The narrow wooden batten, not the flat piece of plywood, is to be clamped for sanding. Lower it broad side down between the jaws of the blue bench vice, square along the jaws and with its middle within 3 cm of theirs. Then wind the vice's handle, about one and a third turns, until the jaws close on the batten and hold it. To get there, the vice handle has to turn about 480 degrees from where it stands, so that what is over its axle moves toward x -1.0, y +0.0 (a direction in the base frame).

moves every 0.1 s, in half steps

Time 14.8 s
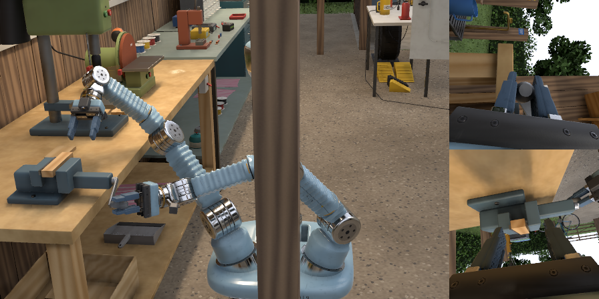C520 R377648698488562422599500485062e439669754 L412674629422487438502402518026e537670676

L506394496
L508392518
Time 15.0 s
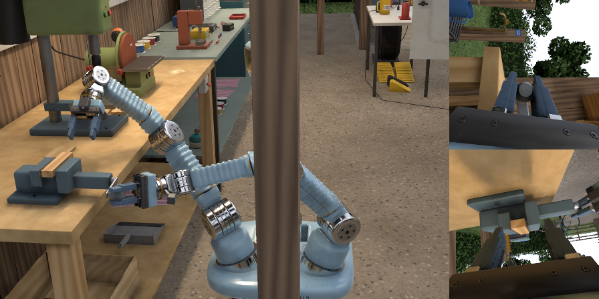C520 R377648698488562422599500485062e439669754 L412665628423487438502402518026e537670677

L512398541
L515410563
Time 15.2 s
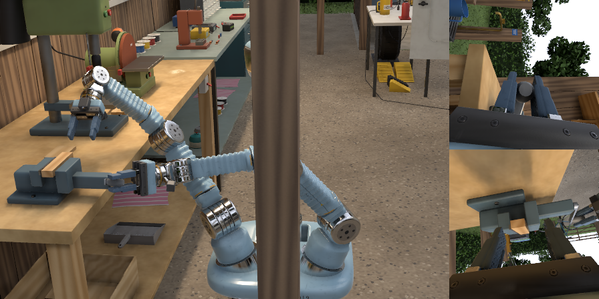C520 R377648698488562422599500485062e439669754 L412656630423487438502402518026e537668679

L515426578
L517446590
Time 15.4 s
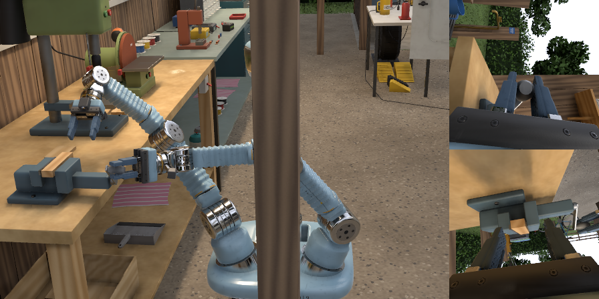C520 R378648698488562422599500485062e439669754 L413650637423487438502402518026e538666683

L517464596
L517488603
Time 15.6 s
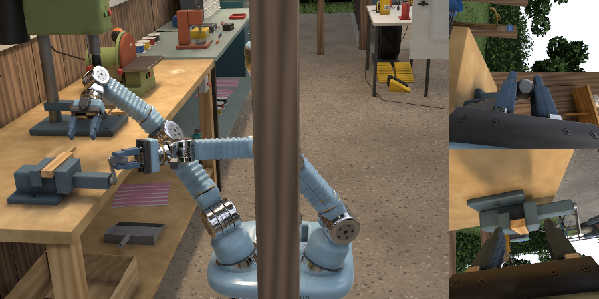C520 R378648698488562422599500485062e439669754 L414647645423486438502402518026e539664687

L517508603
L515534597
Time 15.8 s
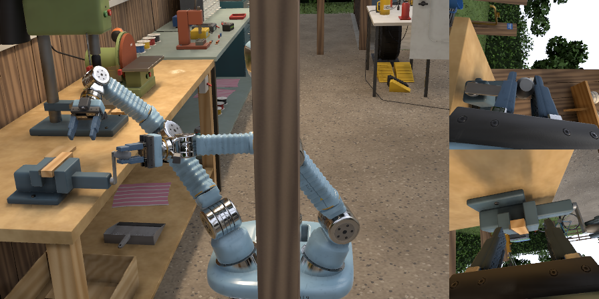C520 R378648698488562422599500485062e439669754 L416647654423486437503402518026e541662691

L512554586
L509576567
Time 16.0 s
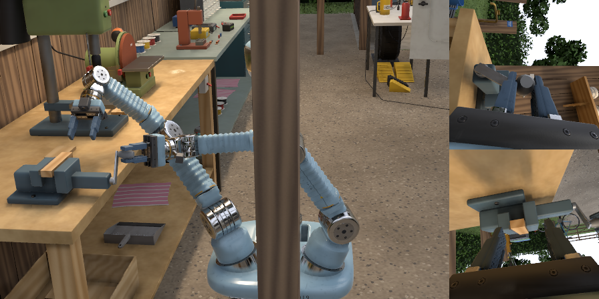C520 R378648698488562422599500485062e439669754 L417651663423485438504402519025e542661694

L505592544
L500604517
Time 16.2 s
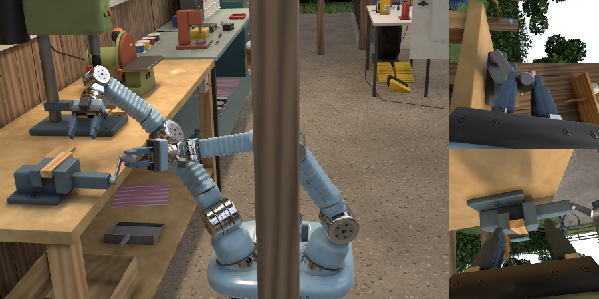C520 R378648699488562422599500485062e439669754 L418657669423484438504402520026e543661696

L497612492506500496500
L493606467
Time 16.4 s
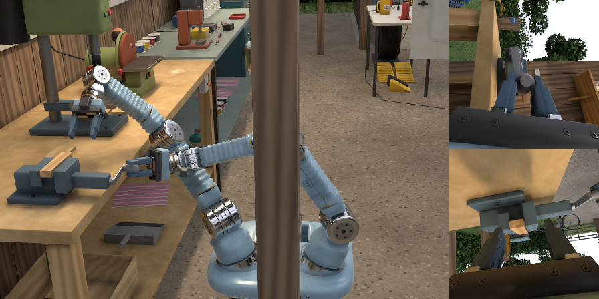C520 R378648699488561422599500485062e439669754 L418667670423485438504402520025e541661696

L490596447
R503498499 L487582431
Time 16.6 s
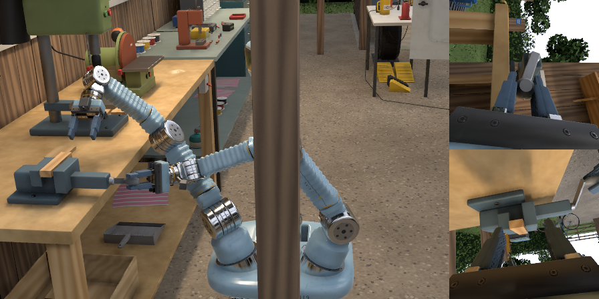C520 R378648698488562422599500485062e439669754 L417676666423485438503402519026e539663694

L486568418
L485546409
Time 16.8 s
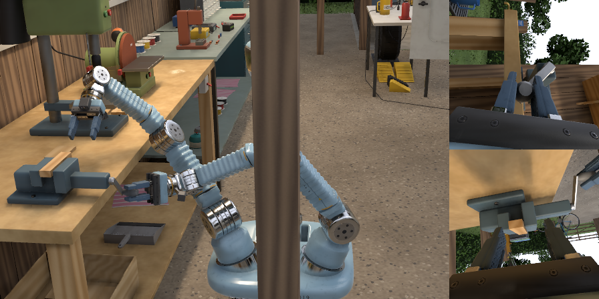C520 R378648698488562422599500485062e439669754 L415682659423486438503402519026e537665690

L485526403
R503496499 L487504405
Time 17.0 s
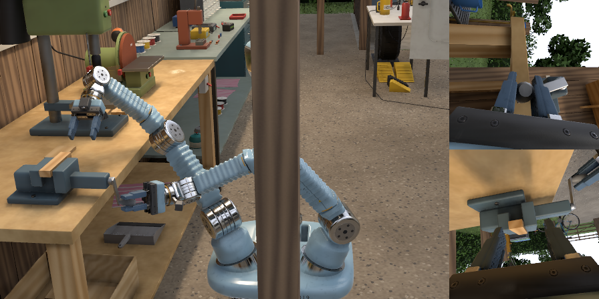C520 R378648698488562422599500485062e439669754 L414686651422486439503402519026e535667686

L491486417
L494476436
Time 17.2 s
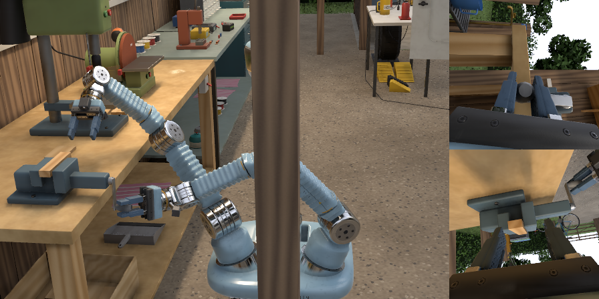C520 R378648698488562422599500485062e439669754 L412685643422487439502402518026e534669683

L498472454
L502478473
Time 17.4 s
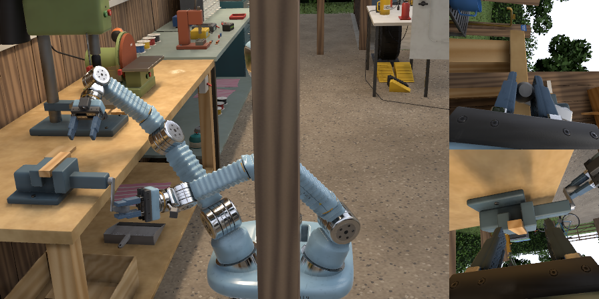C520 R378648698488562422599500485062e439669754 L411684639422487439502402518026e534670681

hold
hold
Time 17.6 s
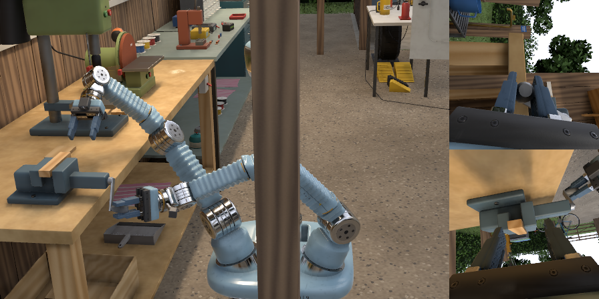C520 R378648698488562422599500485062e439669754 L411683638422487439502402518025e534670681

hold
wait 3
R505496504
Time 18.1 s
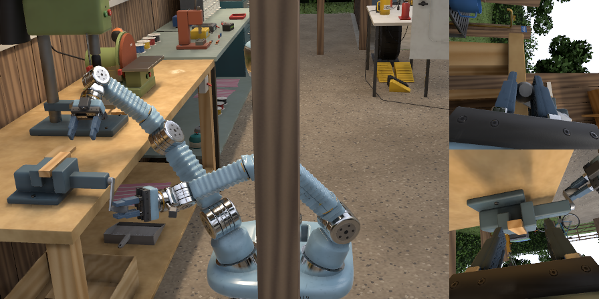C520 R378648698488562422599500485062e439669754 L411683638422487438502402518025e534670681

hold
hold
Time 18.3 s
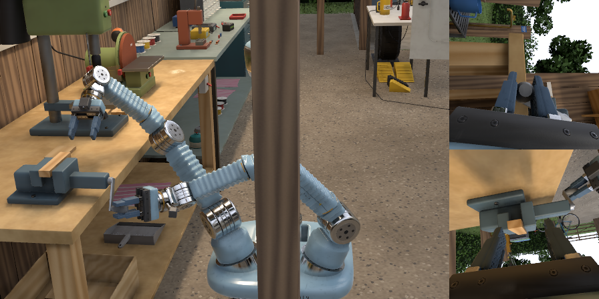C520 R378648698488562422599500485062e439669754 L411683638422487438502402518025e534670681

R504498501
hold
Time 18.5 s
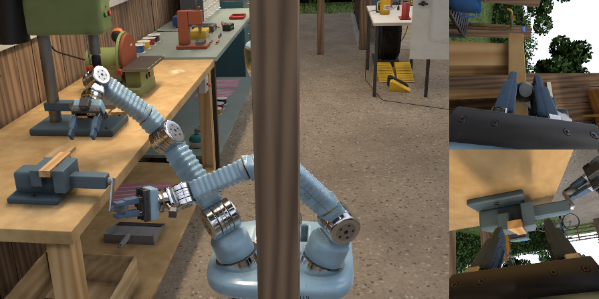C520 R378648698488562422599500485062e439669754 L411683638422487438502402518025e534670681

hold
L507488494
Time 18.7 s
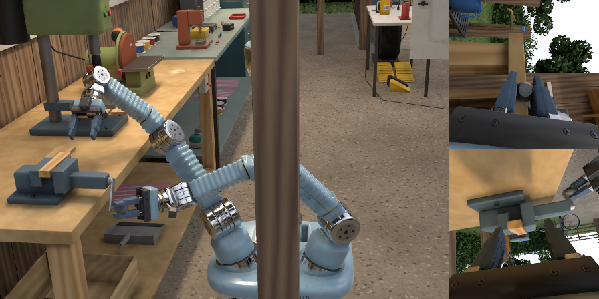C520 R378648698488562422599500485062e439669754 L411683638422487438502402518025e534670681

L505486491
L504484489
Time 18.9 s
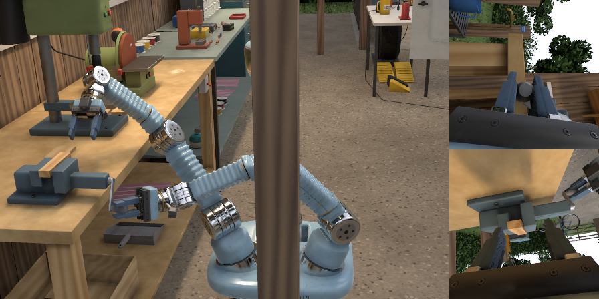C520 R378648698488562422599500485062e439669754 L411683637422487439502402518025e534670681

L504482489
L504482489
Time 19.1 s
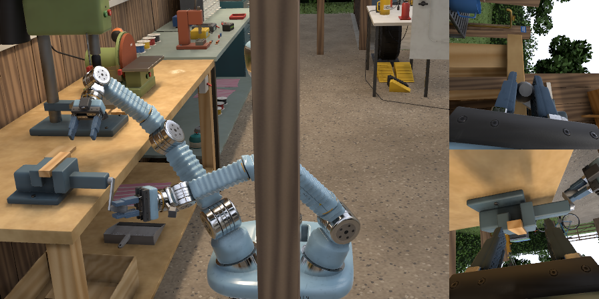C520 R378648698488562422599500485062e439669754 L411682636422487439502402518025e534670681

L504482489
L504482489
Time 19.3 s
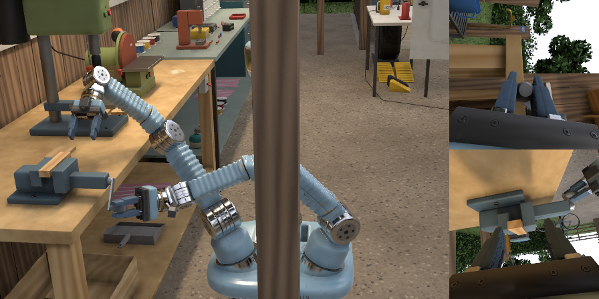C520 R378648698488562422599500485062e439669754 L410682635422487439502402518025e534670680

L504480489
L504480489
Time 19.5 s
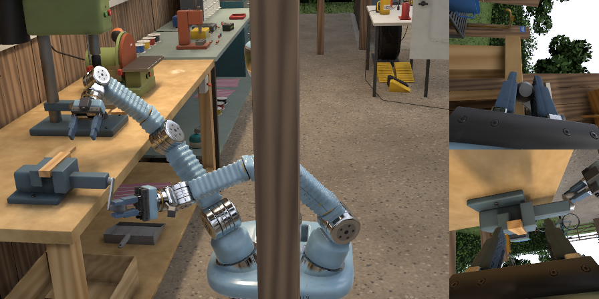C520 R378648698488562422599500485062e439669754 L410681635422487439502402518025e534670680

L504478489
L505476487
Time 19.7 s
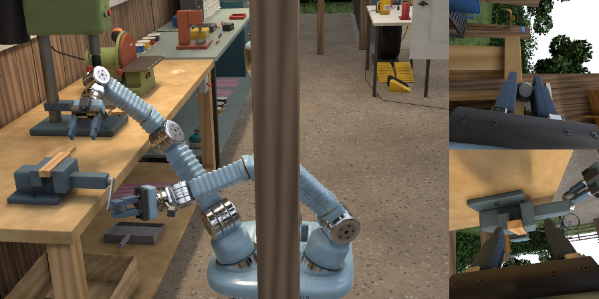C520 R378648698488562422599500485062e439669754 L410681634422487439502402518025e534670680

L505474487
L504496501500500500500
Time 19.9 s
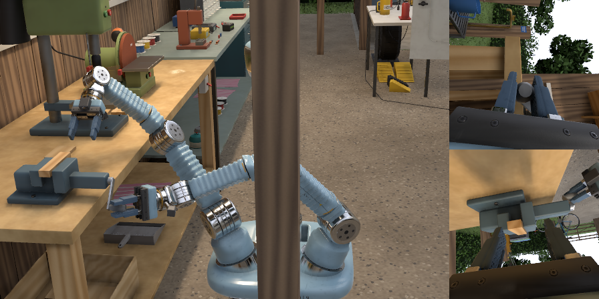C520 R378648698488562422599500485062e439669754 L410681634422488439501402518025e534670680

L506496502499498502500
L506496502
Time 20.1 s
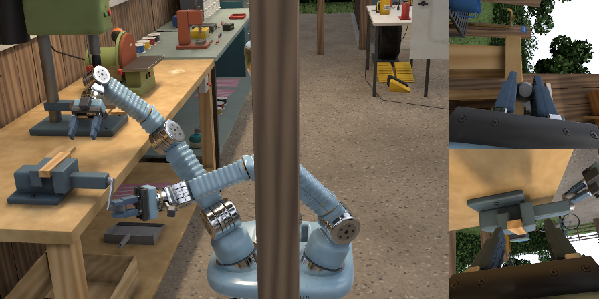C520 R378648698488562422599500485062e439669754 L410681635422488439502401517025e534670680

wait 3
L502496501500500500500
hold
hold
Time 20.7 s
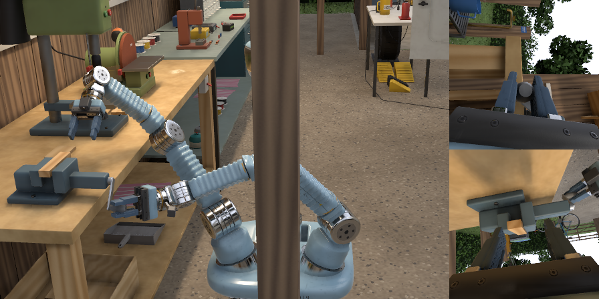C520 R378648698488562422599500485062e439669754 L410681635422488439502401517025e534670680

hold
L502496501
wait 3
L502496501500500500537
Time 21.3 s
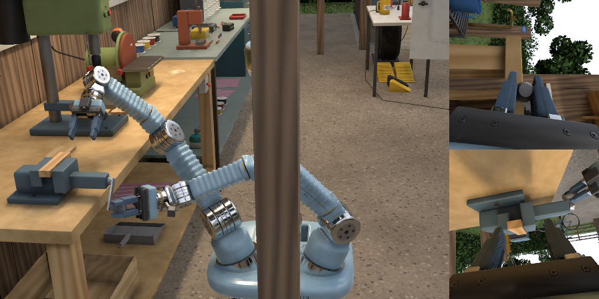C520 R378648698488562422599500485062e439669754 L410681635422488439502401517025e534670680

hold
hold
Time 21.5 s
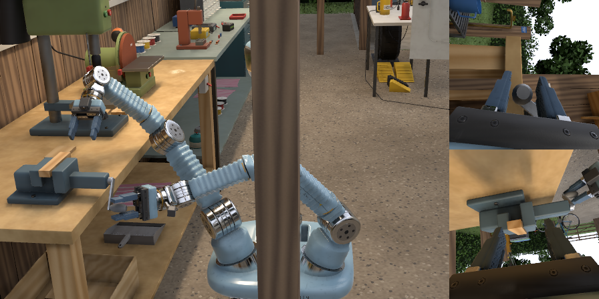C520 R378648698488562422599500485062e439669754 L410681635422488439502401517048e534670680

hold
hold
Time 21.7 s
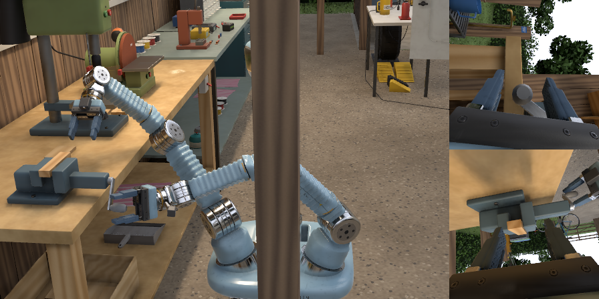C520 R378648698488562422599500485062e439669754 L410681635422488439502401517062e534670680

L517494500499498502500
L540492496
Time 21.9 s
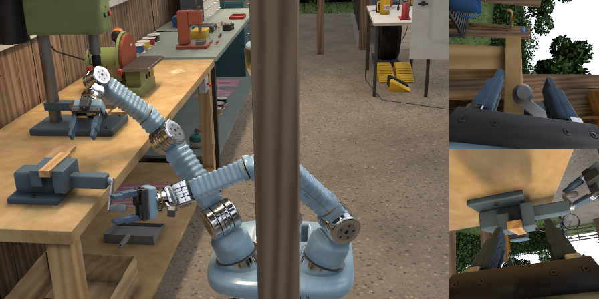C520 R378648698488562422599500485062e439669754 L410681635422488439502401517062e534670680

L568488489
L587486486
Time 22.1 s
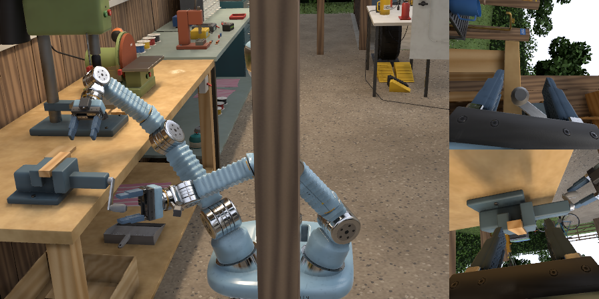C520 R378648698488562422599500485062e439669754 L415680634423487438502401517062e539667679

L593486486
L592488488
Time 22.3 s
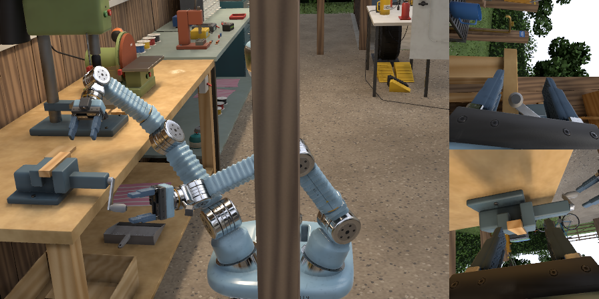C520 R378648698488562422599500485062e439669754 L425679632423487438503402517062e547663679

L579490489
L562490494
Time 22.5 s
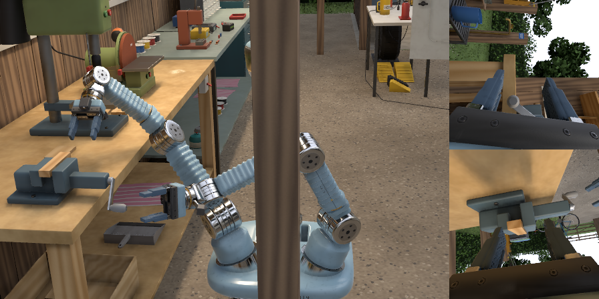C520 R378648698488562422599500485062e439669754 L433678631423487438503401517062e554660678

L538494495
hold
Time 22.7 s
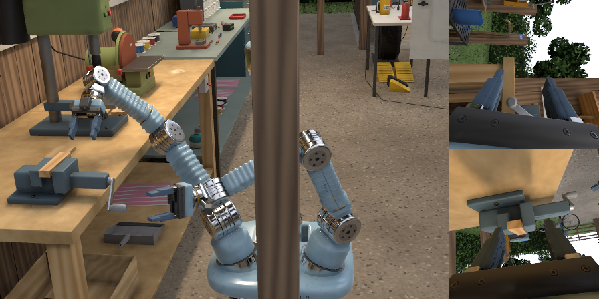C520 R378648698488562422599500485062e439669754 L437678631423487438503401517062e558658678

hold
L502496501
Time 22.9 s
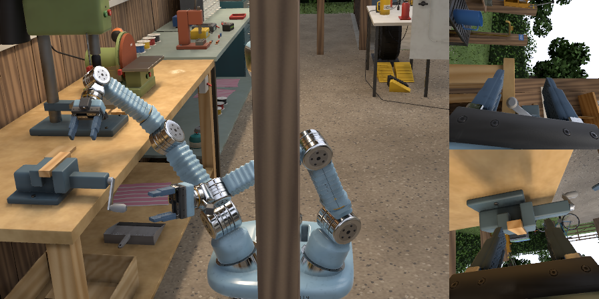C520 R378648698488562422599500485062e439669754 L438678630423487438502401517062e558658678

hold
hold
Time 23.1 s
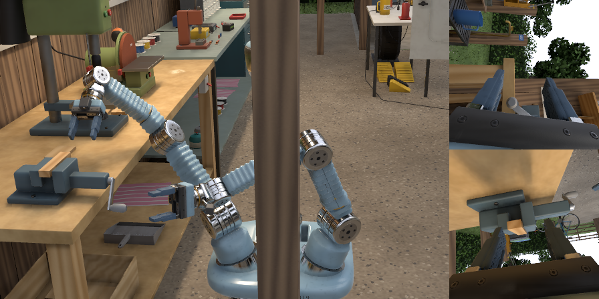C520 R378648698488562422599500485062e439669754 L438678630423487438502401517062e558658678

hold
hold
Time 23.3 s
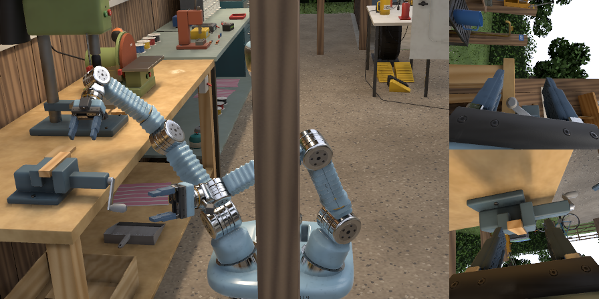C520 R378648698488562422599500485062e439669754 L438678630423487438502401517062e558658678

hold
hold
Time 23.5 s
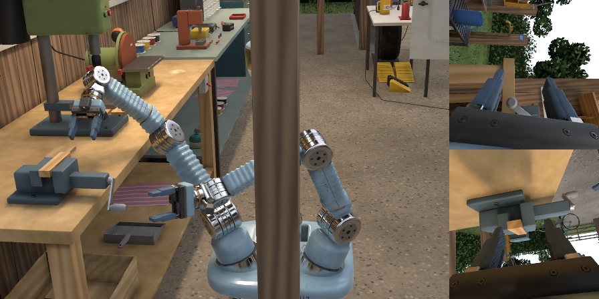C520 R378648698488562422599500485062e439669754 L438678630423487438502401517062e558658678

done
